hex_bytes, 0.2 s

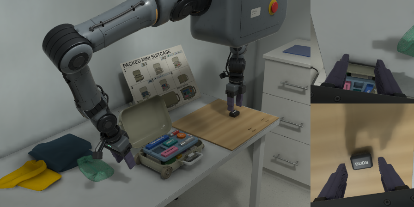R 350 818 1741, 0 100 1, 69 -1 72, 60. L -130 759 1194, 26 93 27, -73 0 69, 50. Base. Camera 877, -1 41 91, 100 4 0

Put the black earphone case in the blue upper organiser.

7FB8058518197EC7FE5C780080080080080080076F800800800
